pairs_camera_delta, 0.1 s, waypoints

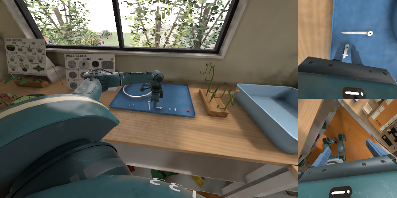R 447 118 -10, 0 79 62, 71 44 -56, 110. L 43 42 694, 0 79 62, 16 -61 78, 23. Base. Head 45 38. Camera 491, 0 -79 -62

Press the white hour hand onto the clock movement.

R: position x=+0 y=+0 z=+0 | L: position x=+0 y=+4 z=+3 rotation rx=+0.0 ry=-0.4 rz=-0.3 | base forward=+0 left=+0 turn_left=+0.0
